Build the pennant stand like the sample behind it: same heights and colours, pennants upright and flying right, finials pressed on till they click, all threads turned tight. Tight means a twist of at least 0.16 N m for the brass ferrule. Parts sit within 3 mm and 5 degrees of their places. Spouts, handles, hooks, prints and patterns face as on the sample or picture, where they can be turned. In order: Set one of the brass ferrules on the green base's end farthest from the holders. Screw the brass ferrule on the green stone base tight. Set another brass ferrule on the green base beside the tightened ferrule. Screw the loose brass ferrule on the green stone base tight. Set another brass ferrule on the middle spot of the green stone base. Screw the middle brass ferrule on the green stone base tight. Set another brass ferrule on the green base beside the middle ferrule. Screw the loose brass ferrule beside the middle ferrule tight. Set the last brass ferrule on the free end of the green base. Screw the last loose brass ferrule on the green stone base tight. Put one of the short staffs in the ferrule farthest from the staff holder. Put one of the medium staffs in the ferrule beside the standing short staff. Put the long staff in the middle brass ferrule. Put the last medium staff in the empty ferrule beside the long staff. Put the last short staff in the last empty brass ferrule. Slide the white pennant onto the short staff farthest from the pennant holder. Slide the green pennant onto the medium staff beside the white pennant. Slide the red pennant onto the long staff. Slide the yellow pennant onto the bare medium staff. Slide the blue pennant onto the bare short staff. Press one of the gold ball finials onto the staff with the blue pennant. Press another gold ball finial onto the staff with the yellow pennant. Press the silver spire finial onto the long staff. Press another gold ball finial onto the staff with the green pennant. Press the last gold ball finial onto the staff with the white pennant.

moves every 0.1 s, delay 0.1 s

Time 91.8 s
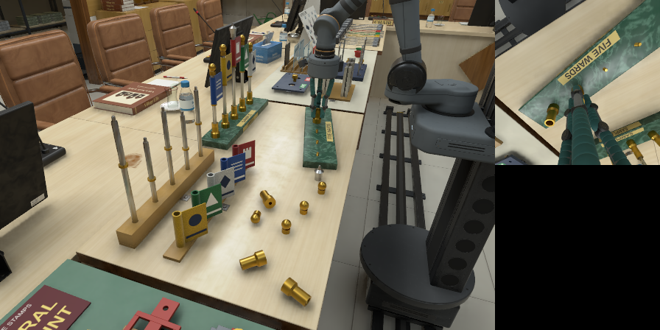C531 R565617539500600500489500401021e607505520

R500500500500481500500
R499500501500470500500
R500500501500458500500
R500500500499449499500
R500500500499445499500
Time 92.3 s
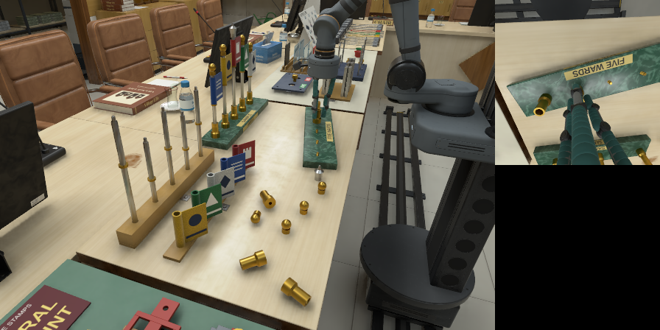C531 R566617538500600501540501408026e608505521

R500500500499444500500e503499512
R500500500499444500500
R500500501499444500500
R500500500499444500500
R500500500499444500500
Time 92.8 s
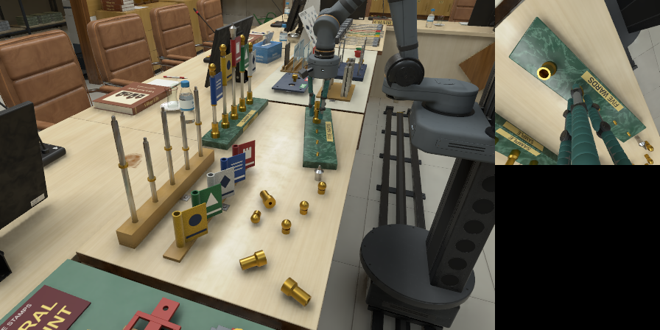C531 R566617538501600501600499499026e609505527

R500500500500444500500
R500500500500444500500
R500500500499444499500
R500500500499445499500
R500500500499445499500
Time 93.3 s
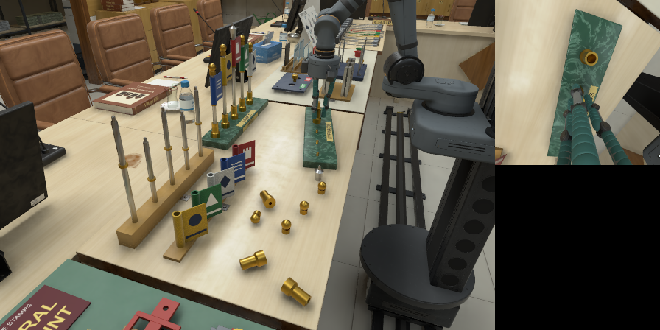C531 R566617538501600501552499585026e610505531

R500500500499444500500
R500500500499444500500
R500500500500444500500
R500500500500444499500
R499500500500444499500
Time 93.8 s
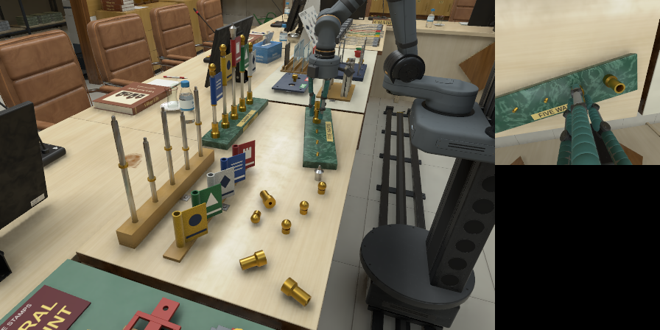C531 R566617538500600501463499593026e611505534

R499500500499444499500
R500500500499444499500
R501500500499444500500
R500500500499444500500
R500500500500444500500
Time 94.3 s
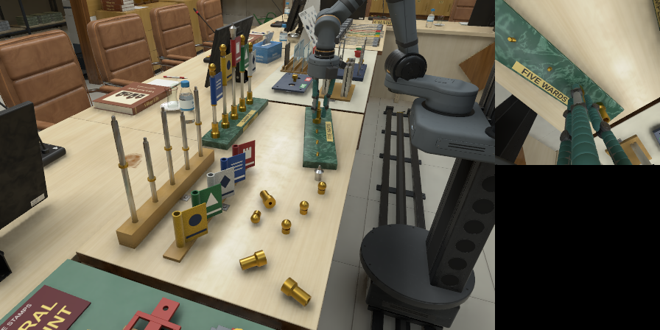C531 R566616538500600500400500504026e611506538

R500500500500445499500
R500500500500453499500
R500500500499465500490
R500500500499482500500
R500500501500500500500
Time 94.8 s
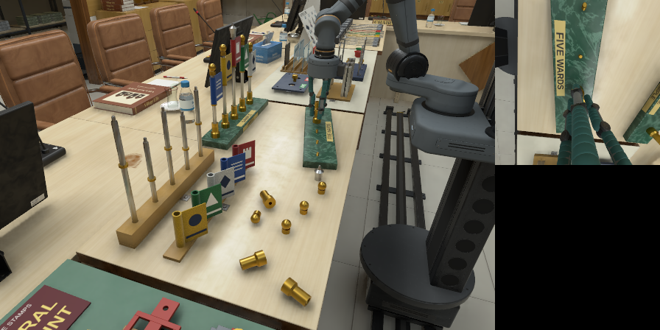C531 R566616538500600500423500437022e612507539

R500500500500517500500
R500500499500530500500
R500500499500542500493
R500500499501551500504
R500500500501555500500
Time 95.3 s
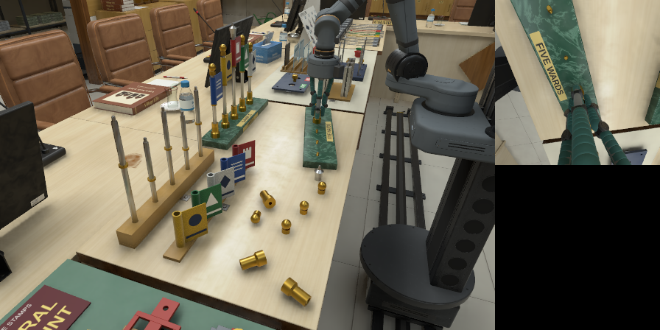C531 R566617539501600500400501492021e611506538

R500500500501556501500
R500500499500556501500
R500500499500556500500
R500500499500557500500
R500500499500557500500
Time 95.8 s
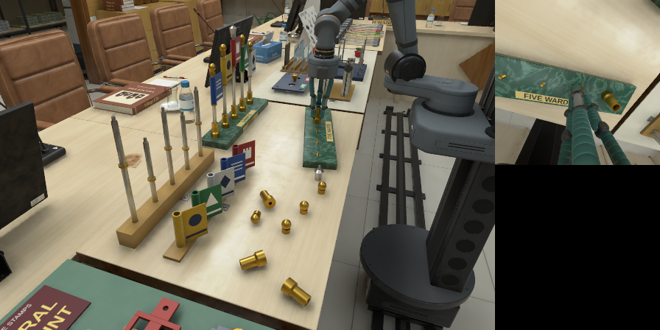C531 R566617539500600500442500582021e611505535

R500500499500556500500
R500500499501556501500
R500500499501556501500
R500500499500556500500
R500500499500556500500
